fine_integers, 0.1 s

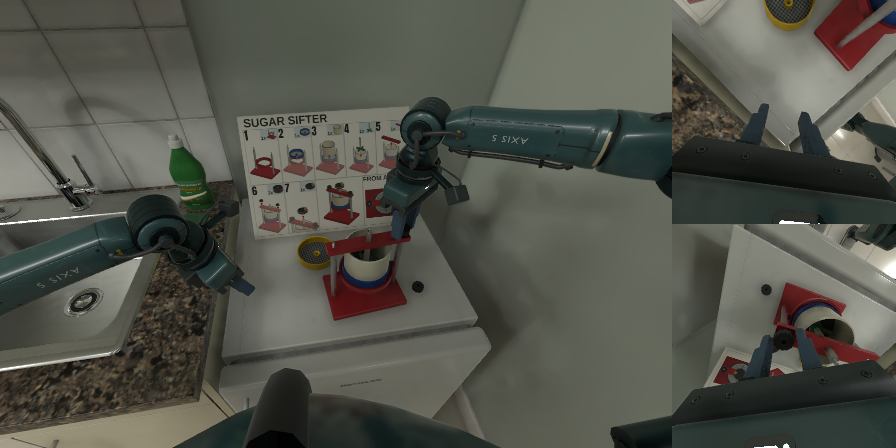R 491 -202 1042, 0 0 -100, -61 79 -1, 33. L 462 121 974, 20 -28 -94, -81 -59 0, 42. Base. Head -8 43. Camera 111 -12 1427, 72 -11 -68, -15 -99 0
49116,-20186,104193,-10090,29721,-93,3297,46164,12136,97389,26220,-13403,4630,4242,0,0,0,-1480,7510

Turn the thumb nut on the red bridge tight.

49120,-20194,104197,-7178,30561,-96,2364,46174,12109,97391,26219,-13404,4629,4242,-15,8,0,-1486,7507
